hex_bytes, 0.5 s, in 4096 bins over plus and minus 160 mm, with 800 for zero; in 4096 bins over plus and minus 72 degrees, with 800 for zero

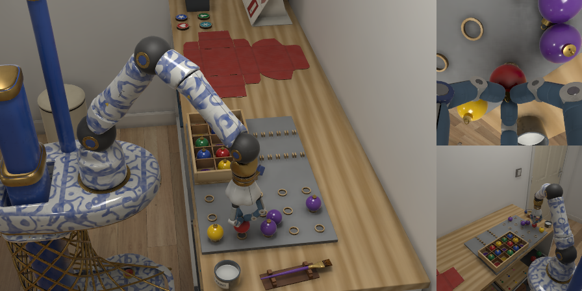R 64 1116 1062, 0 100 0, 46 0 -89, 7, tips 0 -14 132, 9 5 132, -9 5 132. Base. Camera 1191, 0 63 78, 100 0 0

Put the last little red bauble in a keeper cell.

8C24855807FD8037F2FFF80080F7F17E57E77F18247F17EE800800800
